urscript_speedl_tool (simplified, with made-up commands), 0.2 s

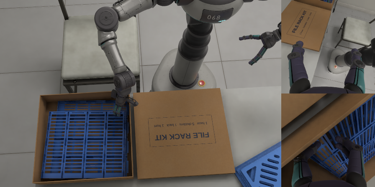R -90 1046 348, -16 92 -35, -37 -39 -85, 26, tips 0 -19 95, 8 18 96, -8 18 96. L 370 834 500, -75 64 -16, -24 -4 97, 83, tips 0 50 96, 8 -49 97, -8 -49 97. Camera 1087, 0 93 37, 100 0 0

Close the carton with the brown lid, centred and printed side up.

right: speedl(in_tool([-0.002, -0.015, -0.002, 0.29, 0.01, -0.02]), a=5)
right: rq_move(129)
right: set_thumb([0.000, -0.033, 0.005])
right: set_index([0.000, 0.036, 0.003])
right: set_middle([0.000, 0.038, 0.003])
left: speedl(in_tool([0.000, 0.000, 0.000, 0.00, 0.00, 0.00]), a=5)
left: rq_move(0)
left: set_thumb([0.000, 0.000, 0.000])
left: set_index([0.000, 0.000, 0.000])
left: set_middle([0.000, 0.000, 0.000])
